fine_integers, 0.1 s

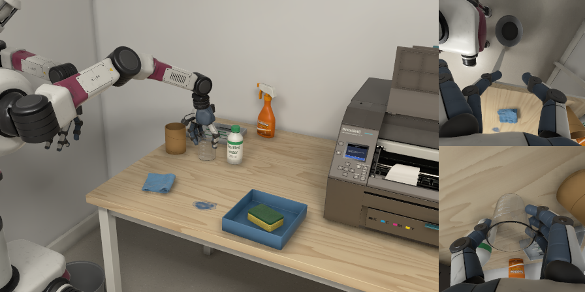R 755 -380 83, 14 -5 -99, 29 96 0, 64, tips 0 -43 145, 23 31 146, 0 39 147, -23 32 147. L 456 -3 126, 0 0 -100, 99 15 0, 36, tips 0 28 145, 23 -103 129, 0 -26 147, -23 -102 129. Camera -677 -1152 807, 81 41 -42, 45 -89 2
75535,-37994,8274,4419,29608,-359,6442,0,-4333,14495,2303,3090,14627,0,3878,14683,-2303,3197,14660,45553,-273,12627,-20481,-23811,26,3568,0,2761,14463,2303,-10271,12904,0,-2577,14707,-2303,-10215,12941

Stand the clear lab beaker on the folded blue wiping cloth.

73846,-37572,11023,4420,29618,-364,4945,0,-3027,14379,2303,2606,14569,0,2606,14538,-2303,2632,14599,45528,-257,12628,-20482,-23814,27,3632,0,2755,14460,2303,-10292,12944,0,-2601,14714,-2303,-10194,12944
